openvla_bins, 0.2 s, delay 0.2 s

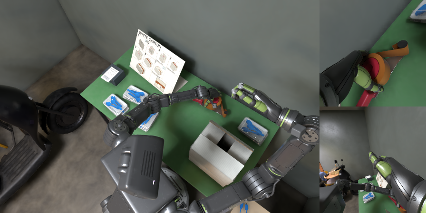R 239 4 705, -79 20 57, -21 -98 5, 0, tips 65 95 80, 23 80 105, 5 84 111, -14 78 106, -32 68 91. L 347 -33 1431, 6 45 89, -83 51 -21, 96, tips 16 8 123, 21 -113 119, 4 -109 125, -13 -106 122, -28 -103 103. Base. Camera 1311, -7 -46 -89

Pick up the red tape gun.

128 128 128 128 128 128 0 128 128 128 128 128 128 128 128 128 128 128 128 128 128 128 127 123 118 128 128 128 237 128 128 128 128 128 128 128 128 128 128 128 128 128 128 128 128 128 128
